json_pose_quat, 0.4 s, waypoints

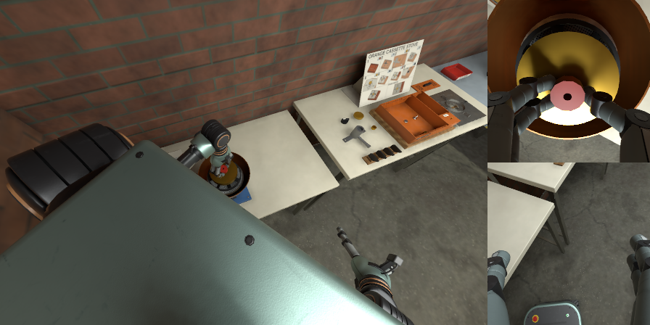R 347 -229 312, 71 -1 -70, -7 -100 -6, 126, tips 0 -75 145, 12 74 147, -12 74 147. L 336 312 235, 0 0 -100, 100 -2 0, 25, tips 0 21 145, 12 -22 146, -12 -19 146. Base. Camera 105 39 916, 39 29 -87, 59 -81 0
{"right": {"position": [0.347, -0.229, 0.312], "rotation": [0.015, -0.922, 0.044, -0.384], "gripper": 0.126, "thumb": [0.000, -0.075, 0.145], "index": [0.012, 0.074, 0.147], "middle": [-0.012, 0.074, 0.147]}, "left": {"position": [0.336, 0.312, 0.235], "rotation": [0.000, 0.716, 0.699, -0.002], "gripper": 0.025, "thumb": [0.000, 0.021, 0.145], "index": [0.012, -0.022, 0.146], "middle": [-0.012, -0.019, 0.146]}, "base": [0.000, 0.000, 0.000]}

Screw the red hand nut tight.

{"right": {"index": [0.012, 0.073, 0.147]}, "left": {"position": [0.335, 0.313, 0.235], "rotation": [0.000, 0.619, 0.785, -0.003], "gripper": 0.030, "thumb": [0.000, 0.024, 0.145], "index": [0.012, -0.025, 0.147], "middle": [-0.012, -0.022, 0.146]}, "base": [0.000, 0.001, 0.000]}
